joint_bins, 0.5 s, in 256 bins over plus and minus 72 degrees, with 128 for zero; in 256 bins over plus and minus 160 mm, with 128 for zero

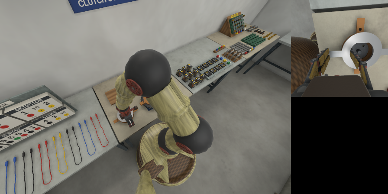R joints -20 -6 44 121 0 21 -70, 342 112 53, -2 -1 -100, 100 -1 -2, 74. Torso joints 253. Camera 36 156 880, 44 -30 -85, -55 -83 0

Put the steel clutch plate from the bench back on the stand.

133 111 111 134 128 156 122 115 128
